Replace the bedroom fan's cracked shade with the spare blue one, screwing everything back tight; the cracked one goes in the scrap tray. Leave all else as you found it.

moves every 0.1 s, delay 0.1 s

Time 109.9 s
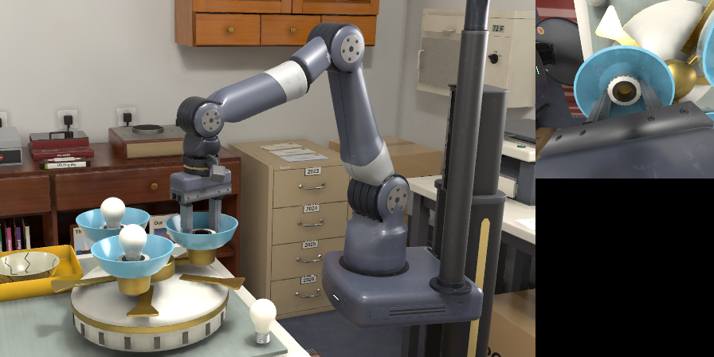C514 R473610557500600500414500449052e538522603

R500500499500554500500
R500500499499554500500
R500500499499551501500
R500500499500534501490
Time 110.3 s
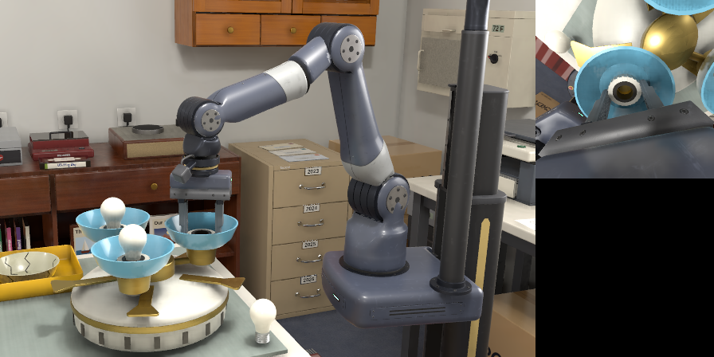C514 R473610557500600500402500521054e539522603

R500500500500515500490
R500500501500505500490
R500500502500502500490
hold
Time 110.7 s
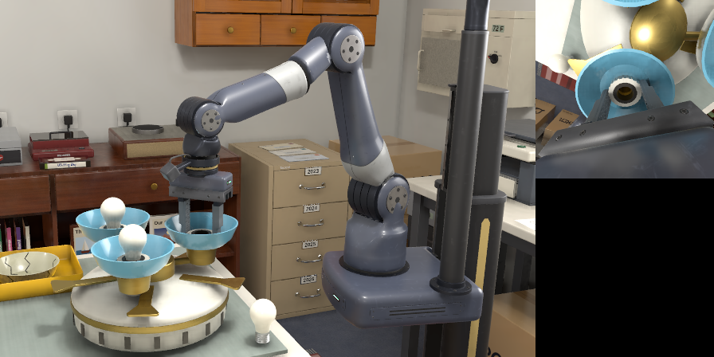C514 R473610557500600500405500532053e538522602

hold
R501500502500502500510
hold
hold
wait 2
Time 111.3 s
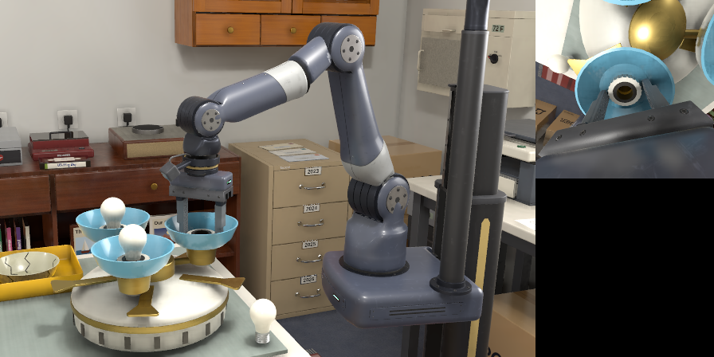C514 R473610557500600500406500534063e539522602

hold
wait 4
R501486501500498500500
R503470499500493500507
R510460493500481500500
